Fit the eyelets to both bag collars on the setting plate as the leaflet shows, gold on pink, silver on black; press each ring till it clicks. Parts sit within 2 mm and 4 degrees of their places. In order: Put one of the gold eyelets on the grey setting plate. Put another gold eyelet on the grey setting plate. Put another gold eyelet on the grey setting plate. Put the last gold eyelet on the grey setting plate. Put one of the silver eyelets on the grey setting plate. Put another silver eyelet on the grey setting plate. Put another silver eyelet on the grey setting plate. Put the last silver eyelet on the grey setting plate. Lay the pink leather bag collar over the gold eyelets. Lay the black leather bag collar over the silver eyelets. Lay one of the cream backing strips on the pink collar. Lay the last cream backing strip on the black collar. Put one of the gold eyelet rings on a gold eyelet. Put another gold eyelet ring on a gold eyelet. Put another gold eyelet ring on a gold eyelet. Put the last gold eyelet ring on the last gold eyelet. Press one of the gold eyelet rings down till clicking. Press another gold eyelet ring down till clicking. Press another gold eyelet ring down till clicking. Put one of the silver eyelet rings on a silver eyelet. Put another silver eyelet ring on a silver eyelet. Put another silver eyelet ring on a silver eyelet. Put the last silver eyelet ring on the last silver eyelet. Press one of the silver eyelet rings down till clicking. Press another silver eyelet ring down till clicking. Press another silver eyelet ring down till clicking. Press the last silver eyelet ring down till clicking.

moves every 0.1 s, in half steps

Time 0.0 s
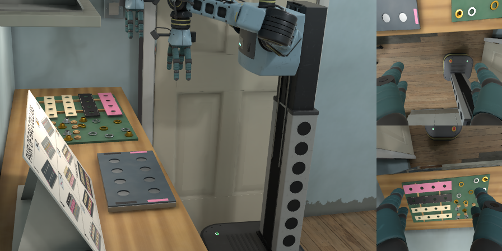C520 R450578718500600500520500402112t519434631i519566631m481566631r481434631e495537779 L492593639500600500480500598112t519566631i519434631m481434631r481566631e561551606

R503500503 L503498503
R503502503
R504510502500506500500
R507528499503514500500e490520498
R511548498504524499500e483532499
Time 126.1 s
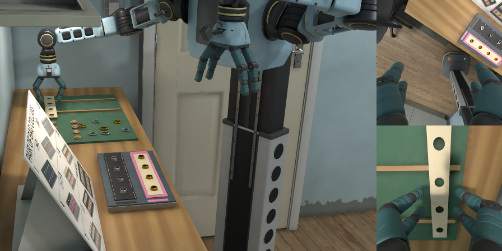C520 R372643713501600499404501472049t519468631i519533631m481532631r481467631e445570724 L520569521500600500428500569112t519566631i519434631m481434631r481566631e595527532

R495510521
hold
hold
hold
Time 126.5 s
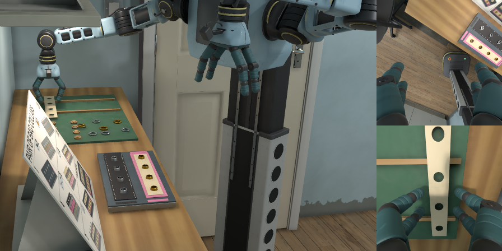C520 R371644714501600500404501472049t519468631i519533631m481532631r481467631e444571724 L520569521500600500428500569112t519566631i519434631m481434631r481566631e595527532

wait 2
R504500499
R506498497
R506498497
hold
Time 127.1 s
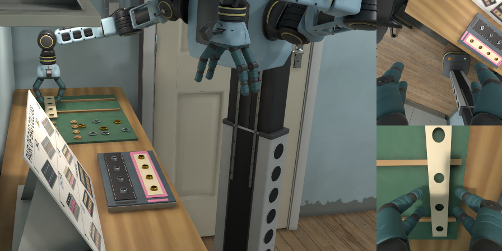C520 R371644714501600500404501472049t519468631i519533631m481532631r481467631e445571724 L520569521500600500428500569112t519566631i519434631m481434631r481566631e595527532

hold
R504508502499500501500
R504518502
R503526500
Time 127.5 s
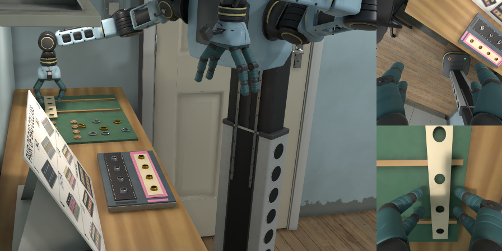C520 R372646714501600500404500472049t519468631i519533631m481532631r481467631e445571724 L520569521500600500428500569112t519566631i519434631m481434631r481566631e595527532

R503526500
R501520499
R503514500
R503506500
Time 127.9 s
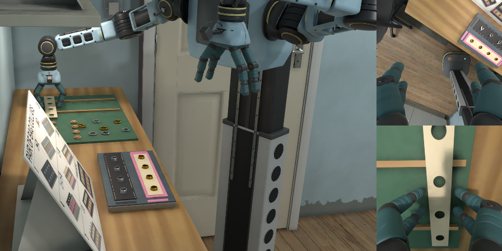C520 R372650714501600500404500472049t519468631i519533631m481532631r481467631e445573722 L520569521500600500428500569112t519566631i519434631m481434631r481566631e595527532

hold
hold
hold
Rt500505500i500495500m500495500r500505500
hold
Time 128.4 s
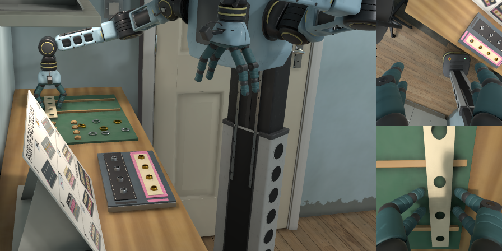C520 R372650714500600500404500472045t519470631i519531631m481531631r481469631e445573722 L520569521500600500428500569112t519566631i519434631m481434631r481566631e595527532

Ri500495500m500495500r500505500
Rt500504500i500495500m500495500r500506500
Rt500504500i500495500m500495500r500506500
Rt500504500i500495500m500495500r500506500
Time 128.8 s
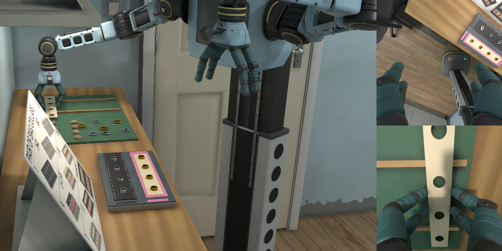C520 R372650714500600500404500472035t519475631i519526631m481526631r481475632e445573722 L520569521500600500428500569112t519566631i519434631m481434631r481566631e595527532

Rt500504500i500499500m500501500r500501499
Rt500505499i500492498m500491498r500510497
Ri500491498
Rt500504499i500490498m500489498r500510498
Rt500504499i500492498m500492498r500508498
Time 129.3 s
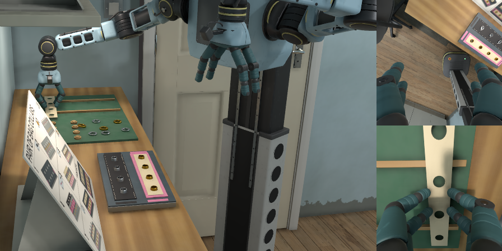C520 R372649714500600500404500472024t519479630i519519630m481519630r481481630e445573722 L520569521500600500428500569112t519566631i519434631m481434631r481566631e595527532

Rt500504499i500494498m500493498r500507498
Rt500504499i500493498m500492498r500509498
Rt500504499i500491497m500491497r500510497
Rt500505499i500490497m500490497r500512497
R503500500t500506498i500489496m500488496r500513496
R503498500t500507498i500487496m500487496r500514496
R501496501t500508498i500486495m500486495r500515495
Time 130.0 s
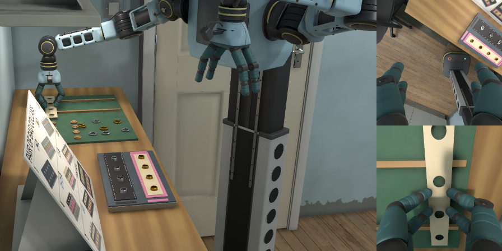C520 R372649714500600500404500472022t519481630i519519630m481519630r481481630e445573722 L520569521500600500428500569112t519566631i519434631m481434631r481566631e595527532

R506480497t500508497i500485494m500484494r500517494
R510458490t500509497i500483494m500483494r500518493e506478519
R527444464t500510496i500482493m500482493r500519492
R551444425t500511496i500481493m500481492r500520492
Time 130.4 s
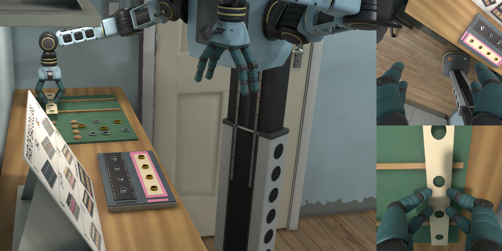C520 R373644712500600500404500472022t519481630i519519630m481519630r481481630e446571725 L519569521500600500428500569112t519566631i519434631m481434631r481566631e595527532

R573458388500502500500t500512496i500480492m500480492r500522491
R586474367
R592488359
R595496356e502510496
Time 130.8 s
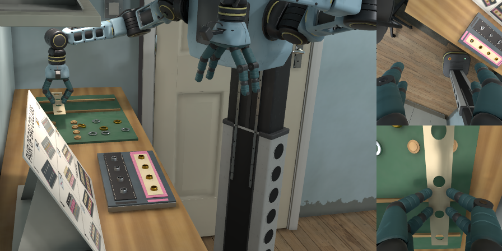C520 R386639691499600501404500473021t519481630i519519630m481519630r481481630e452572729 L520569521500600500428500569112t519566631i519434631m481434631r481566631e594526532

R595498353e486502488
R595498353e470496479
R595498353497502497500e459500467
R595498353e453514453
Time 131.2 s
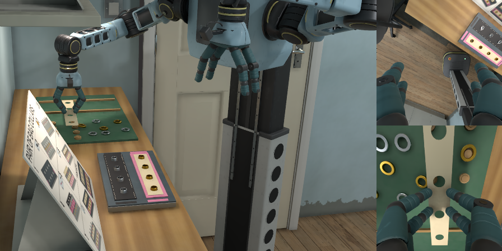C520 R402639666499600501404500473021t519481630i519519630m481519630r481481630e448572725 L520569521500600500428500569112t519566631i519434631m481434631r481566631e594526532

R595498356e462542436
R594498355496502498500
R593498353
R594496352
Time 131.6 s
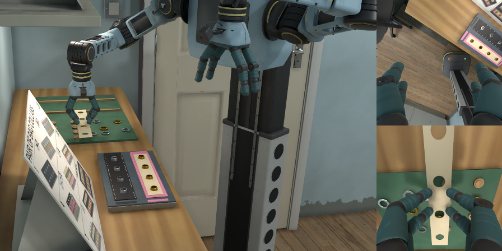C520 R418639641500600501403501474021t519481630i519519630m481519630r481481630e443582713 L520569521500600500428500569112t519566631i519434631m481434631r481566631e595526532

R593496350497500500500
R591496349
R587496350
R583496349
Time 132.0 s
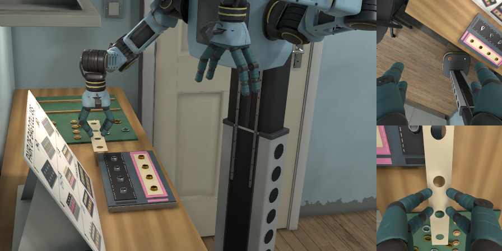C520 R433639615500600501403501475021t519481630i519519630m481519630r481482630e443596689 L520569520500600500428500569112t519566631i519434631m481434631r481566631e595526532

R579496347499502501500
R574496345
R570500347
R567508352
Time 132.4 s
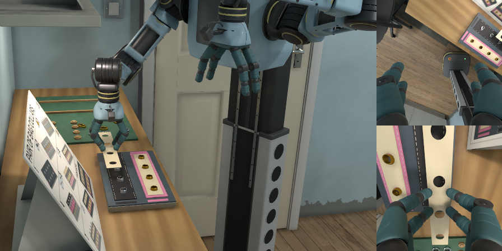C520 R446639588500600502403500476021t519481630i519519630m481519630r481482630e448600662 L520569520500600500428500569112t519566631i519434631m481434631r481566631e595526532

R558518372497500500500
R544528401
R528528439
R512518472
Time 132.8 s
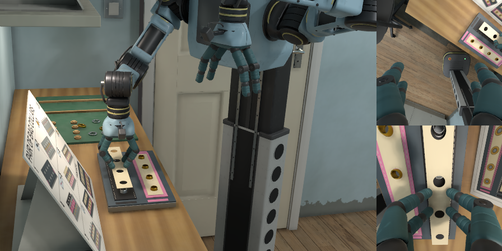C520 R455643568500600502403501476021t519481630i519519630m481519630r481482630e455596644 L520569520500600500428500569112t519566631i519434631m481434631r481566631e595526532

hold
hold
hold
hold
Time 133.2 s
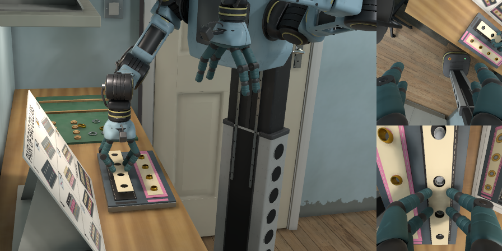C520 R455644567500600501403500476021t519481630i519519630m481519630r481482630e456596643 L520569520500600500428500569112t519566631i519434631m481434631r481566631e595526532

hold
R500500503
R498500504
R497500506
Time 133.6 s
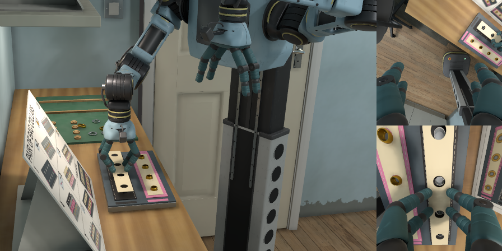C520 R455644567500600501403500476021t519481630i519519630m481519630r481482630e456596643 L520569520500600500428500569112t519566631i519434631m481434631r481566631e595526532

R497500506
hold
hold
R500502503
R500506503500502500500
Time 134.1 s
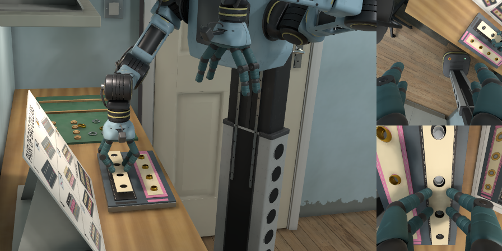C520 R455644567500600501403500476021t519481630i519519630m481519630r481482630e456596644 L520569520500600500428500569112t519566631i519434631m481434631r481566631e595526532

R501508501
R500510503
R500510503
R500510503
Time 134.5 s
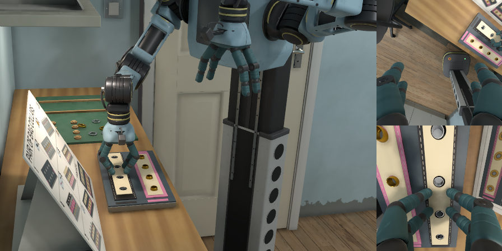C520 R455646567500600501403500477021t519481630i519519630m481519630r481482630e456597644 L520569520500600500428500569112t519566631i519434631m481434631r481566631e595526532

R500510503
R500510503
hold
hold
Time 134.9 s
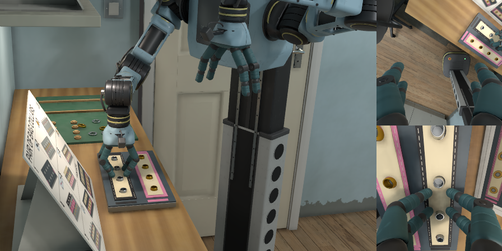C520 R455648567500600501403500477021t519481630i519519630m481519630r481482630e457597644 L520569520500600500428500569112t519566631i519434631m481434631r481566631e595526532

hold
Rt500510496i500482493m500482492r500518492
R500498503t500500499i500494497m500494497r500506497
R500496503t500490501i500509501m500509501r500491501
R500490503t500486501i500514501m500514501r500486501
R500478503t500487501i500516501m500516501r500484501
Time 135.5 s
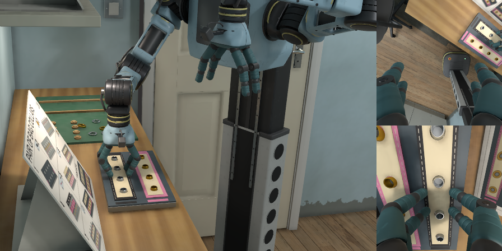C520 R455647567500600501403500476039t519471631i519527631m481527631r481473631e457597644 L520569520500600500428500569112t519566631i519434631m481434631r481566631e595526532

R500464503i500510501m500510501r500490501
R500454503i500504500m500504500r500496500
R500452503
R500464503
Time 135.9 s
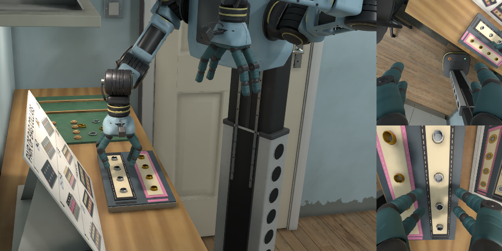C520 R455639567500600500403500477050t519467631i519533631m481533631r481467631e456596643 L520569520500600500428500569112t519566631i519434631m481434631r481566631e595526532

hold
hold
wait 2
Rt500499501i500502501m500502501r500498501
Rt500491502i500510502m500510502r500490502
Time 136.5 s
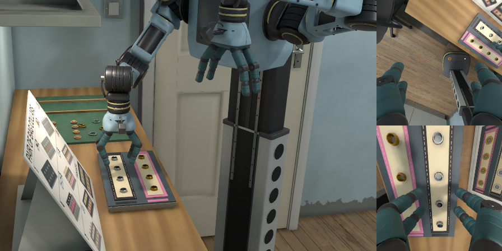C520 R455638567500600501403500477052t519466631i519534631m481534631r481466632e455595643 L520569520500600500428500569112t519566631i519434631m481434631r481566631e595526532

Rt500480502i500521502m500521502r500479502
Rt500472500i500528500m500528500r500472500
Ri500525498m500525498r500475498
Rt500486498
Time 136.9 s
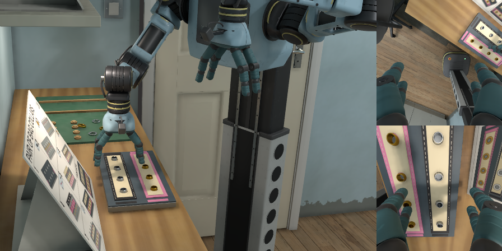C520 R455638567500600501403500477107t519438632i519561632m481562632r481439632e455595643 L520569520500600500428500569112t519566631i519434631m481434631r481566631e595526532

Rm500507498
hold
Ri500501500
R500490508t500512500i500488500m500488500r500512500
R498478518499504499500r500512500
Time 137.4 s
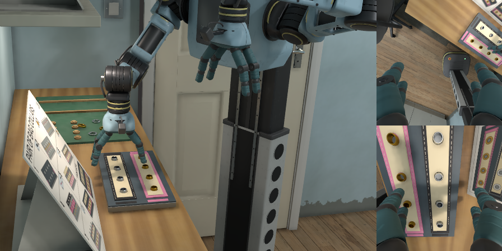C520 R455638568500600501403500476111t519437632i519564631m481564631r481436632e455595643 L520569520500600500428500569112t519566631i519434631m481434631r481566631e595526532

R487474548493512498500t500511500i500489500m500489500r500511500e479514545
R473484588487524498500t500510499i500490499m500490499r500510499
R452496622484534498500t500511498i500489499m500489499r500510499
R430504636482540498500t500511494i500489496m500489495r500510497
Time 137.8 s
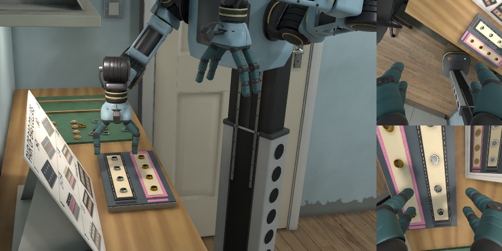C520 R451635579501600494401500488080t519453631i519549631m481549631r481451631e451600657 L520569520500600500428499569112t519566631i519434631m481434631r481566631e595527532

R413506636482542498500t500514486i500488488m500487488r500511489
R405506633482542501500t500515483i500483482m500483482r500516484
R399506630483540502500t500512486i500486484m500486484r500515483
R399506630481540504500t500499500i500498499m500499499r500502499
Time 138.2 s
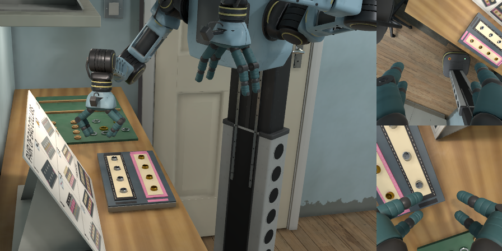C520 R435636602498598482401501513045t519470614i519531616m481531616r481467618e450602684 L520569520500600500428500569112t519566631i519434631m481434631r481566631e595527532

R398504631481540506500t500504499i500493498m500493498r500508497
R399504630481542506500t500502499i500499499m500499499r500501499e522460632
R398502628483542508500t500508495i500491495m500491495r500509495e532458616
R400504627484540509500t500508495i500488493m500488493r500512493
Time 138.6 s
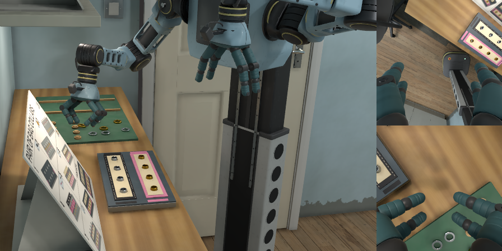C520 R417636623490595472407501537038t519474613i519527615m481527614r481472615e454596708 L520569521500600500428500569112t519566631i519434631m481434631r481566631e595527532

R400502627484540512500t500509495i500486493m500486493r500514493
R401504625484540512500t500498500i500502499m500502499r500498499
R400504627484542512500t500493502i500508501m500509501r500492500
R401504628485542514500i500510502
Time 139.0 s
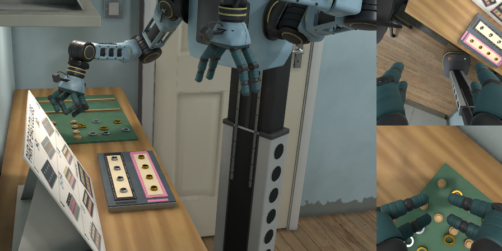C520 R399637644477591466418501557029t519476611i519522611m481522611r481478612e463593720 L520569521500600500428500569112t519566631i519434631m481434631r481566631e595526532

R401504628487542515500m500506501
R401502628488542517500r500498500
R402502624488542517500
R407504620490540515500e511506500
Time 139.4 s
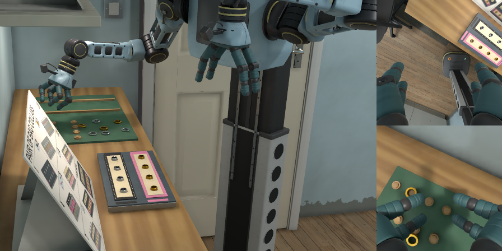C520 R381637666461585465434501575038t519473612i519527611m481527611r481473612e469593722 L520569521500600500428500569112t519566631i519434631m481434631r481566631e595526532

R419504606492536515500e503504497
R435502586494530514500e497504497
R457502559495520510500
R478502532
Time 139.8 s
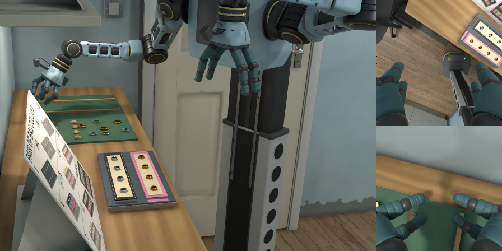C520 R368637682449581469449500586038t519473612i519527612m481527611r481473612e469594722 L520569521500600500428500569112t519566631i519434631m481434631r481566631e595527532

R494502511500506503500
R500500503
hold
hold
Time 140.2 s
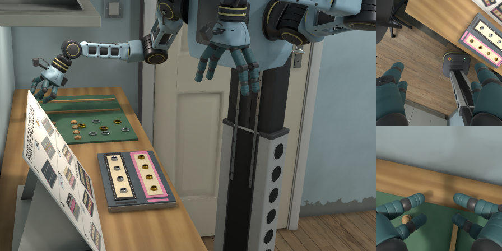C520 R367637683448580471451500587038t519473612i519527612m481527611r481473612e469594722 L520569521500600500428500569112t519566631i519434631m481434631r481566631e594527532

hold
hold
R504498499
hold
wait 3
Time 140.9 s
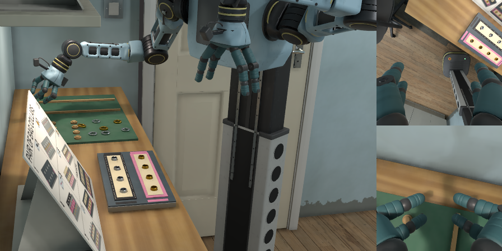C520 R367637683448580471451500587038t519473612i519527612m481527611r481473612e470594722 L520569521500600500428500569112t519566631i519434631m481434631r481566631e594527532

B498508500
B493521499
B489535499
B486546499
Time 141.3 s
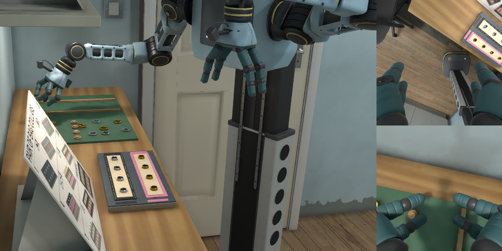C520 R374638680448580470451500587038t519473612i519527612m481527611r481473612e478594718 L525569518501600500428501570112t519566631i519434631m481434631r481566631e602527528

B484553499
B482556499
B483553499
B486546498
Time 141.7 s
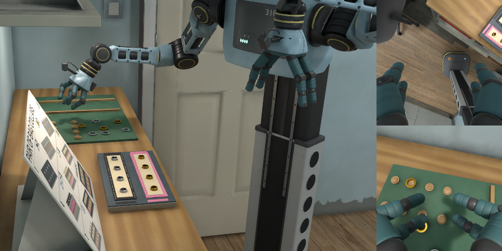C520 R398637669447580471451500587038t519473612i519527612m481527611r481473612e499594707 L549569505500600500428499570112t519566631i519434631m481434631r481566631e623527517

B489535499
B493522499
hold
hold
